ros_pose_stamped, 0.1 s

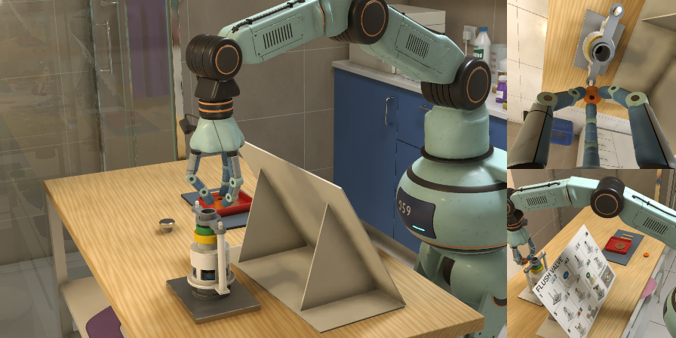R 641 184 230, -1 0 -100, -98 19 0, 21, tips 0 -18 146, 17 10 145, -16 8 147. Base. Camera 1096 1405 695, -37 -88 -30, -92 40 -2
pose: {position: {x: 0.6410, y: 0.1837, z: 0.2297}, orientation: {x: 0.636, y: -0.772, z: 0.000, w: 0.004}}
gripper: {position: 0.0211}
thumb: {thumb_x: 0.0000, thumb_y: -0.0179, thumb_z: 0.1461}
index: {index_x: 0.0170, index_y: 0.0100, index_z: 0.1455}
middle: {middle_x: -0.0159, middle_y: 0.0085, middle_z: 0.1466}
base: {forward: 0.0000, left: 0.0000, turn_left: 0.000}

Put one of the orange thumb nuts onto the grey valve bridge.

pose: {position: {x: 0.6430, y: 0.1852, z: 0.2074}, orientation: {x: 0.683, y: -0.731, z: 0.000, w: -0.001}}
gripper: {position: 0.0062}
thumb: {thumb_x: 0.0000, thumb_y: -0.0050, thumb_z: 0.1401}
index: {index_x: 0.0027, index_y: 0.0020, index_z: 0.1379}
middle: {middle_x: 0.0021, middle_y: -0.0015, middle_z: 0.1371}
base: {forward: 0.0000, left: -0.0002, turn_left: 0.000}
